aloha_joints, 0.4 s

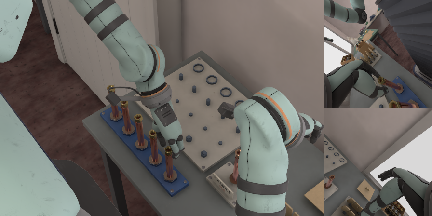R joints 31 13 -18 121 62 -142 86, 448 -130 269, 0 0 -100, 100 0 0, 81, tips 13 -10 103, 18 89 104, 3 90 105. L joints 76 52 -108 109 98 -22 -24, 348 90 114, 1 2 -100, 2 100 2, 16, tips 13 -19 105, 13 -59 105, 6 -37 62. Torso joints 376. Base. Camera 2 -404 998, 35 52 -78, 80 -60 -4
[1.329, 0.899, -1.877, 1.901, 1.716, -0.383, -0.423, 0.20, 0.013, -0.019, 0.105, 0.013, -0.059, 0.105, 0.006, -0.037, 0.062, 0.541, 0.228, -0.317, 2.110, 1.089, -2.484, 1.506, 1.00, 0.013, -0.010, 0.103, 0.018, 0.089, 0.104, 0.003, 0.090, 0.105, 0.376, 0.000, 0.000, 0.000]

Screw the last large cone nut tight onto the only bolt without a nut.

[1.012, 0.962, -1.557, 2.066, 0.904, -0.694, 0.694, 0.20, 0.013, -0.019, 0.105, 0.013, -0.059, 0.105, 0.005, -0.036, 0.061, 0.537, 0.233, -0.321, 2.110, 1.082, -2.472, 1.502, 1.00, 0.013, -0.010, 0.103, 0.018, 0.089, 0.104, 0.003, 0.090, 0.105, 0.378, 0.000, 0.000, 0.000]
